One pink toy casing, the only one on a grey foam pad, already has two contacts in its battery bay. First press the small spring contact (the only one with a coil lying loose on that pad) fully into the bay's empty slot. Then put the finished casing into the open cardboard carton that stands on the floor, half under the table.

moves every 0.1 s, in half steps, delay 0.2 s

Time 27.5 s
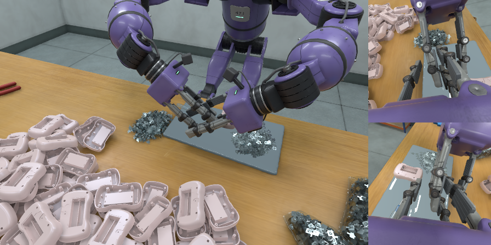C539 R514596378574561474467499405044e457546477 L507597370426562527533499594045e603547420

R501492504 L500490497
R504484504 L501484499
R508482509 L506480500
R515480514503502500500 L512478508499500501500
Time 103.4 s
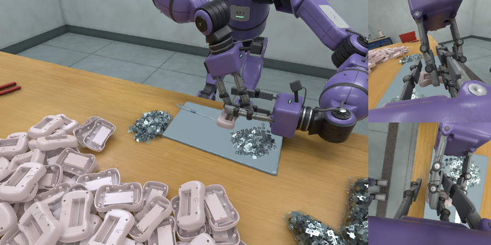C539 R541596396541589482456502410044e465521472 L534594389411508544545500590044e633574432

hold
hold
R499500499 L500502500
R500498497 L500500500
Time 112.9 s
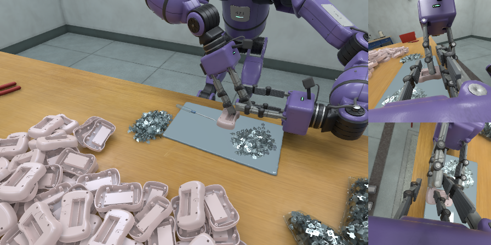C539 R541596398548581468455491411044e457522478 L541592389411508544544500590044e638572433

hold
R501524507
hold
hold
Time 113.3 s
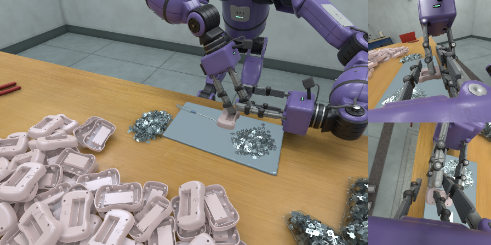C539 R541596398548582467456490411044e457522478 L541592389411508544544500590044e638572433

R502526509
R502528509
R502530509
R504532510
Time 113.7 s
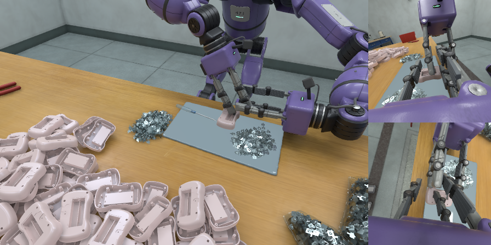C539 R541596398548581467456490411044e457522478 L541592389411508544544500590044e638572433

R502534511e502514496
R502536511e502514496
hold
hold
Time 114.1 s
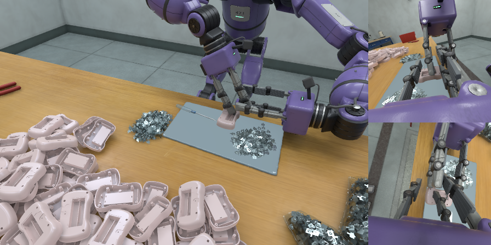C539 R541597397548581466456489411044e458521478 L541592389411508544544501590044e638572434

hold
hold
hold
R504528513
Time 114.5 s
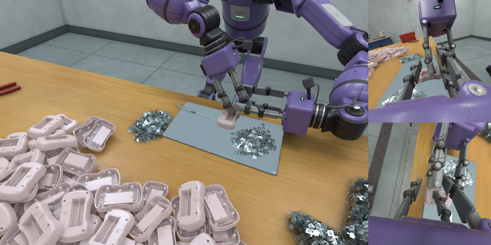C539 R541597397547581466456489411044e458521478 L541592389411508544544500590044e638572434

R502520511
R501514510
R500506506
R501500504
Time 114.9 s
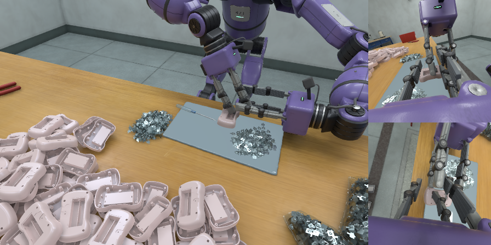C539 R541597398548582467456490411042e458521478 L541592389411508544544500590044e638572434

R501496501
R500490500
R500488497
R500486497
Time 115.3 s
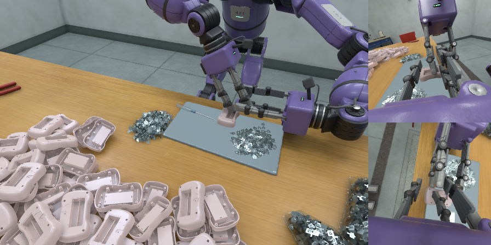C539 R541596399548582470456493411042e458521478 L541592389411508544544500590044e638572434

R500490497
R497494494
R495498491
R495500491
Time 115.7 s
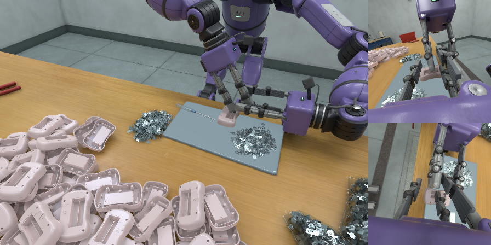C539 R541593398549582470456493411044e457520478 L541592389411508544544500590044e638572434

R496500493
R497500494
hold
hold
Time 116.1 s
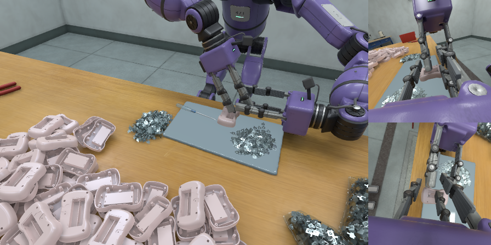C539 R540593396549582470456494411044e458521478 L541592389411508544544500590044e638572434

hold
hold
hold
hold
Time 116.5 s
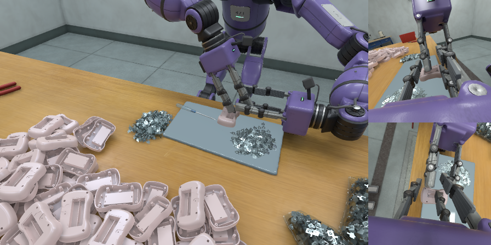C539 R540593396549582470456493411044e458521477 L541592389411508544544500590044e638572434

hold
hold
hold
hold
hold
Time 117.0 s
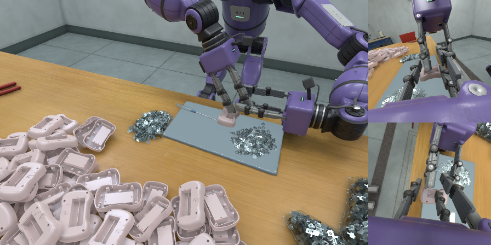C539 R540593396549582470456493411044e458521477 L541592389411508544544500590044e638572434

hold
hold
hold
hold
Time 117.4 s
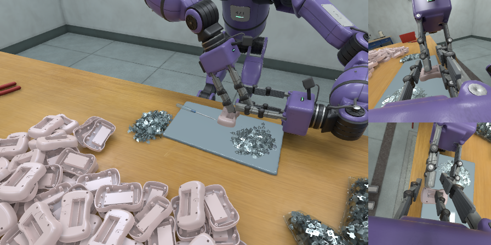C539 R540593396549582470456493411044e458521477 L541592389411508544544500590044e638572434

R504502504504498507500 L500500503
R509504510508494515500 L503500506
R513504512509494519500 L505500509
R511506512509494519500 L504500507
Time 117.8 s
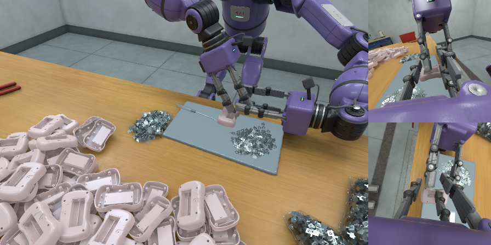C539 R540594396547583471456494410044e459521477 L541592389411508544544500590044e639572434

R505506509505496512500 L504500507
R503506506 L504500507
R504506507
R504504507
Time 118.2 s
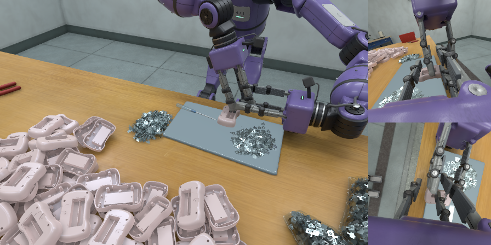C539 R542595399538590477461494408044e464517473 L542592391411508544544500590044e641572435

hold
R501500501
R501500504
hold
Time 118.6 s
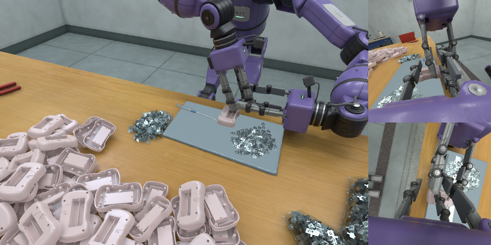C539 R543595400538590478461494408044e464517474 L543592391411508544544500590044e641572435

R501500501
hold
hold
hold
hold
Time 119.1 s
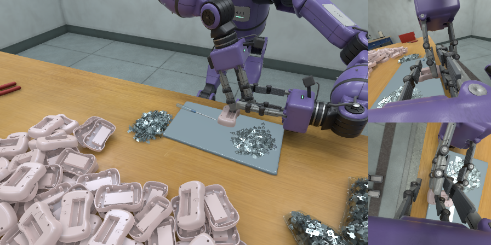C539 R543595401538590477461494408043e464517474 L542592391411508544544500590044e641572435

R500504500
R500506500
R499508501
R499510501
R500510500
R500510500
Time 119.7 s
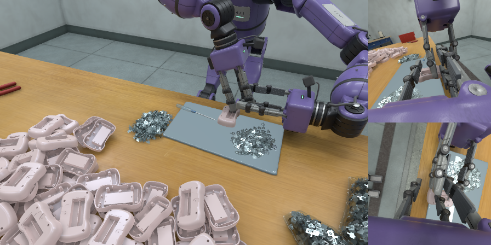C539 R543596401538590477461493408044e464517474 L542592391411508544544500590044e641572435

R499512501
R500514503
R500516503
R500516503
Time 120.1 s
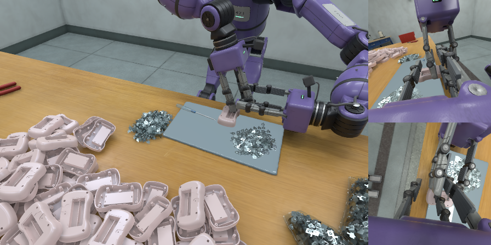C539 R543597400538590477461493408044e464518474 L543592391411508544544500590044e641572435

R500516503
hold
hold
hold
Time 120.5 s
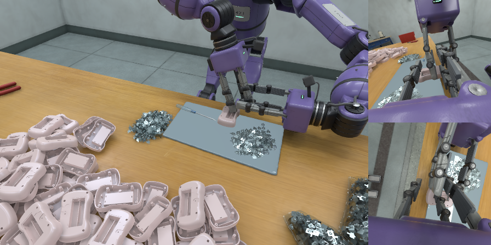C539 R543597400538589476461492408044e464518473 L543592391411508544544500590044e641572435

hold
hold
R500510503
R499506501
R500502500e504494499
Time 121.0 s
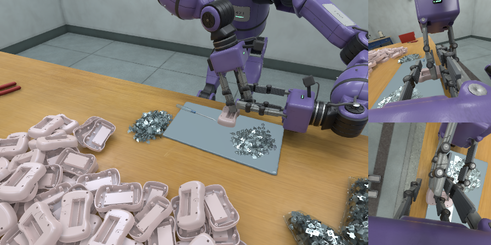C539 R543597400538589476461492408044e464518473 L542592391411508544544500590044e641572435

R500496500e503492500
R499492499
R497488497
R499486496
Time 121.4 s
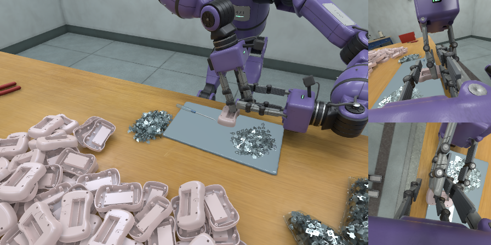C539 R543597400538590477461493408043e465516473 L543592391411508544544500590044e641572435

R499490496
R496494493499500496500
R494496490499502493500
R491498490498502491500
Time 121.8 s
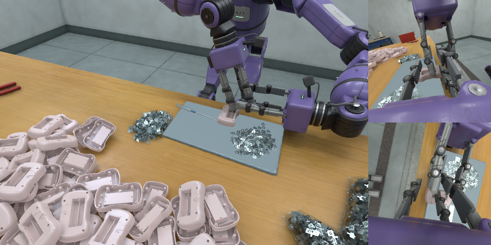C539 R543594400538590478461494408044e465516474 L542592391411508544544500590044e641572435

R492496491498502491500
R496498496497502494500
hold
hold
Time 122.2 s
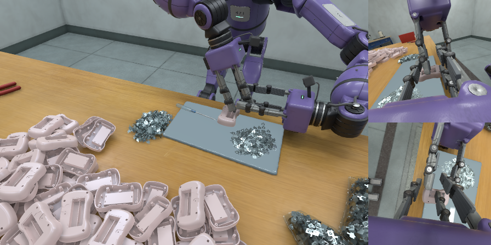C539 R541593397543587476459495409044e462519475 L542592391411508544544500590044e641572435

hold
hold
R505504509504498507500
R510508518506498513500
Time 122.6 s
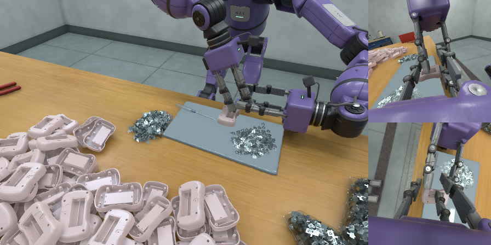C539 R541593397544586475459494409044e461519475 L542592391411508544544500590044e641572435

R510506515505498509500
R504506507503500503500
R501506504
R503504506
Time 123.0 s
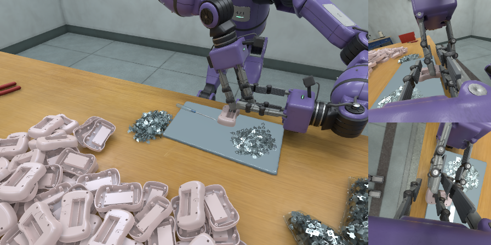C539 R543594400539590478460495408044e464517474 L543592391411508544544500590044e641572435

R503502506
hold
hold
R501502501
